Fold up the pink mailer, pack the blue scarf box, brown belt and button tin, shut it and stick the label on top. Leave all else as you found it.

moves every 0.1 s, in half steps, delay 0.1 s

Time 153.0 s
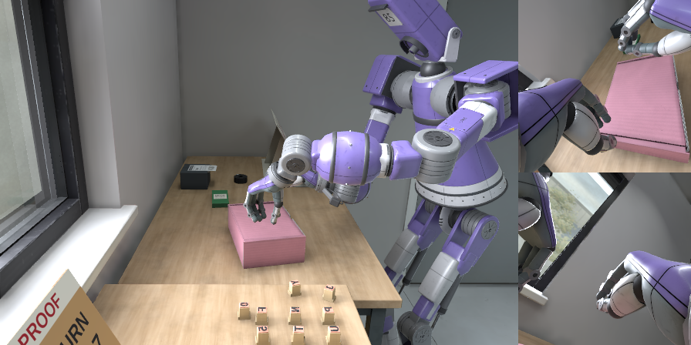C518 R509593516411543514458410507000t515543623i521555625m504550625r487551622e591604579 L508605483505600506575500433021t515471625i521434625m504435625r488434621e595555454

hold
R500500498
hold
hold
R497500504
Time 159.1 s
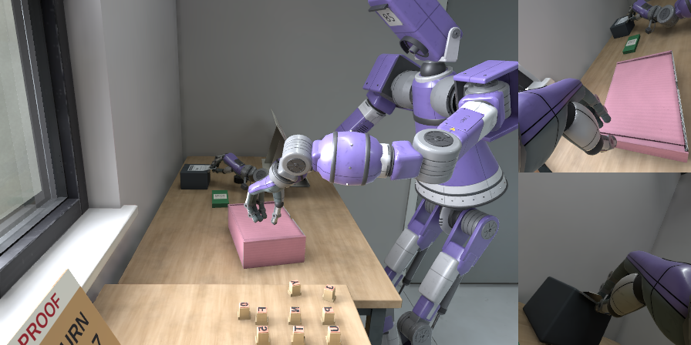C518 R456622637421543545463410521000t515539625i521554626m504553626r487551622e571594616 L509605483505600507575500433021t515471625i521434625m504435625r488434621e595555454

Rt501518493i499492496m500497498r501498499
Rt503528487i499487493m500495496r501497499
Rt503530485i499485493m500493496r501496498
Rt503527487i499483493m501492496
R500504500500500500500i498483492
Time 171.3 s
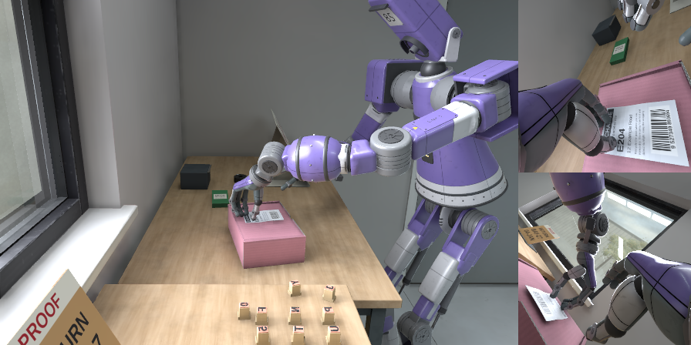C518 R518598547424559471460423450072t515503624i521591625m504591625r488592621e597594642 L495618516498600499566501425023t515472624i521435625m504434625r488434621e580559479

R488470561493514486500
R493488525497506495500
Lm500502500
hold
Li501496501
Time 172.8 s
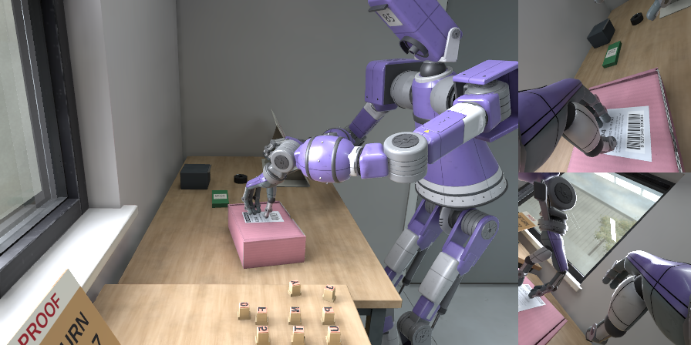C518 R516593557427563473450425458073t515503624i521591625m504591625r488592621e597590647 L505618518498600499567500425022t515472624i521434625m504435625r488434621e586561468

L504500501
L510488502
L525486507
L539492510
L543502511
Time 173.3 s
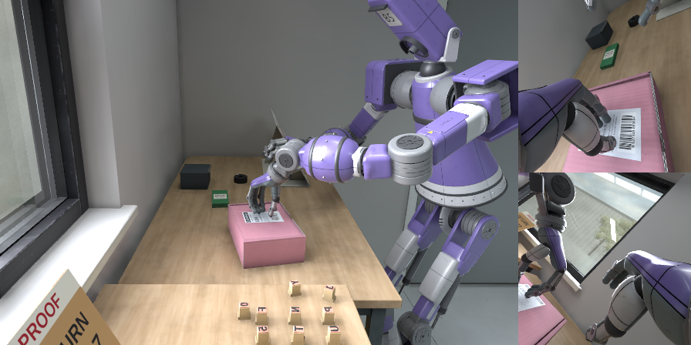C518 R516593557427563473450424458073t515503624i521591625m504591625r488592621e597590647 L512616520498600499567500425022t515472624i521435625m504435625r488434621e589560464

L535510509
L522518504
hold
L500486498
L502460490t500504500i500496500m500496500r500496500
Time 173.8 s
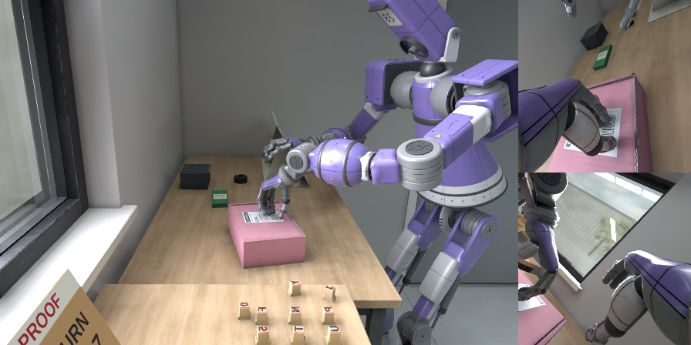C518 R516593557427563473450425458073t515503624i521591625m504591625r488592621e597590647 L515618521499600499567500425022t515472624i521435625m504435625r488434621e592561461

L507448467503500496500t500510500i500490500m500490500r500490500
L511450445503498495500t500515500i500485500m500485500r500488500e520470463
L514450431505498495500t500518500i500483500m500483500r500486501e527468457
L517454426505498495500t500518500i500482500m500482500r500484501
L518452422505498495500t500519500i500482500m500482500r500481500
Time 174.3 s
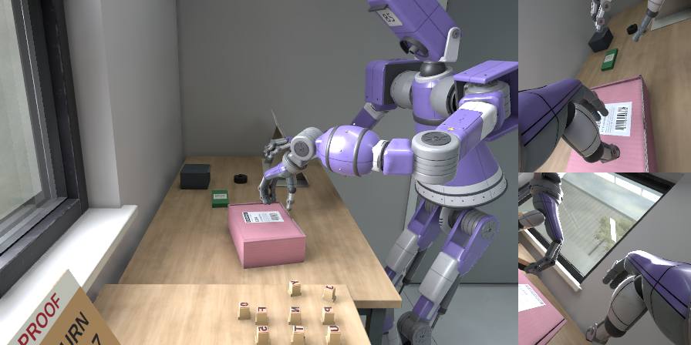C518 R516593557427563473450425458073t515503624i521591625m504591625r488592621e597590647 L519603504502600502568500426067t515494625i521412626m504412625r487414622e597554451

L518452422506498493500i500487500m500487500r500485499
L516452422506498493500r500491499
L514458431503498495500
L508476461
L502494488
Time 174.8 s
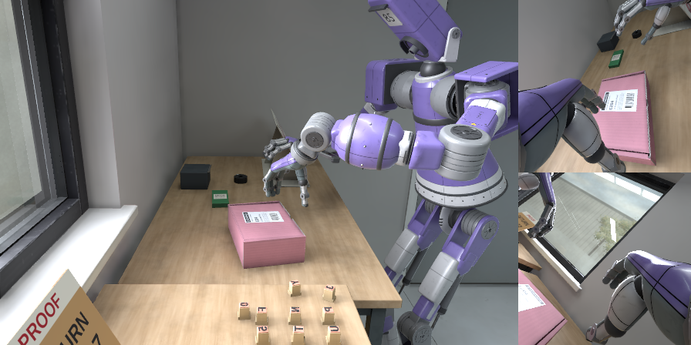C518 R516593557427563473450425458073t515503624i521591625m504591625r488592621e597590647 L523593489506600506569500427088t514505624i521402626m504402625r487402621e604550444

hold
hold
hold
R489486504 L501486496t500501500i500499500m500498500r500498500
R478472510t500494500i500506500m500506500r500506500 L502472490t501507499i500495499m500493500r500494500
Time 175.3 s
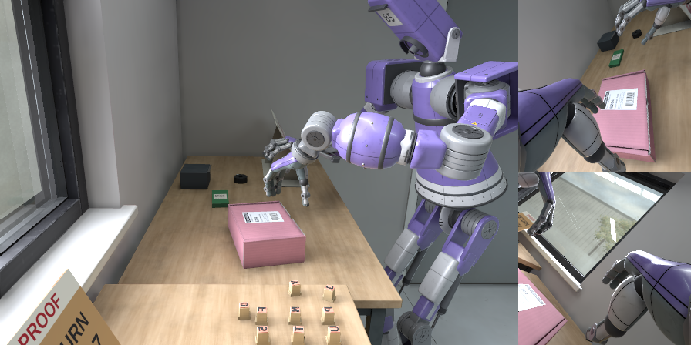C518 R514591558427563473450424458073t515502624i521591625m504591625r488592621e596589648 L523591488506600506569500427089t514505624i521401626m504401625r487401621e604549444

R473464513t500489500i500512500m500512500r500509500 L502464488t501512496i500488496m500487498r500488498
R473464513t500484498i500516498m500516499r500513499 L502466488t500512495i500488495m500487496r500487496
R473464511t500484495i500516495m500517496r500516497 L504466489t500509496i500491496r500491497e503478495
R473466511t500488495r500513497 L504466489
R473466513 L502464488t500502499
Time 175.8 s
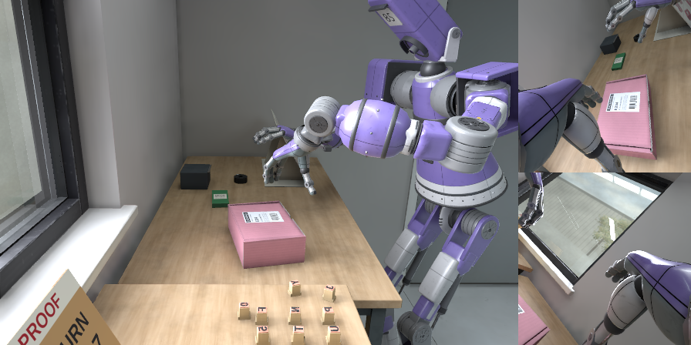C518 R507581561427563473450425458096t515482620i521611621m504612622r488612619e588582651 L524581485506600505569500427096t515520620i521388621m504387621r487387618e605544442

R477470512t500498498 L502470490
R484478507r500501499 L501478494
Rt500501500 Lt500499500
Lt500499500
hold
hold
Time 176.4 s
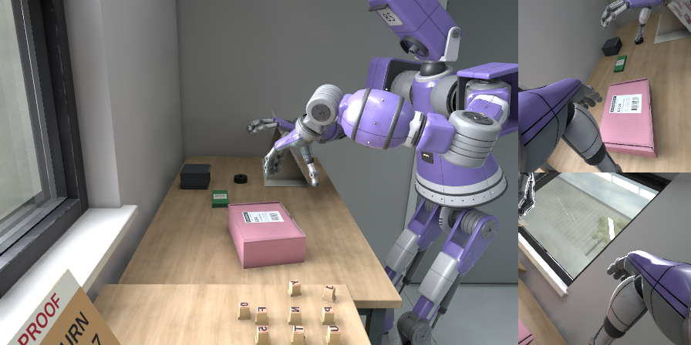C518 R504578562427563473450425458096t515482619i521613620m504613621r488614618e585579652 L524578484506600506569500427096t515518619i521388621m504387621r487387618e605543442

hold
hold
L498500502
hold
hold
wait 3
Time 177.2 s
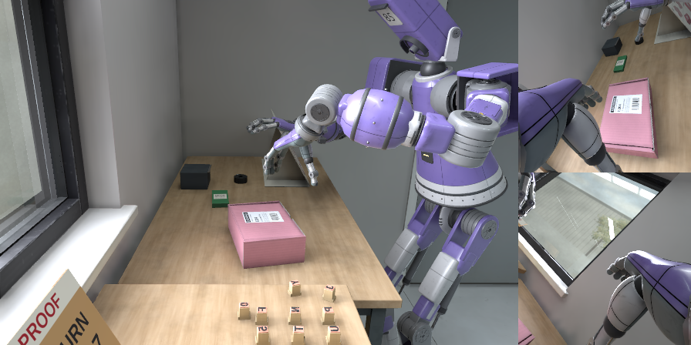C518 R504578562427563473450425458096t515482619i521613620m504613621r488614618e585579652 L524578484506600506569500427096t515518619i521388621m504387621r487387618e605543442

hold
hold
hold
hold
hold
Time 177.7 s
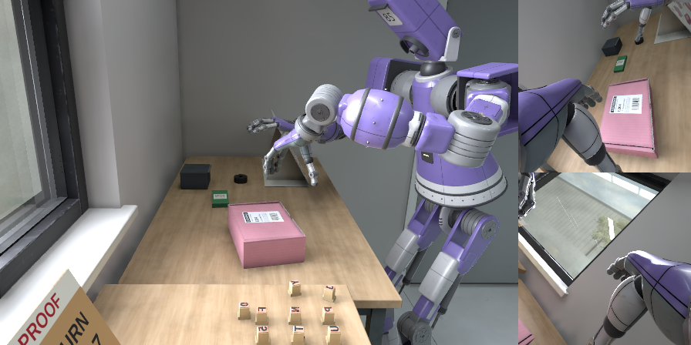C518 R504578562427563473450425458096t515482619i521613620m504613621r488614618e585579652 L524578484506600506569500427096t515518619i521388621m504387621r487387618e605543442

done
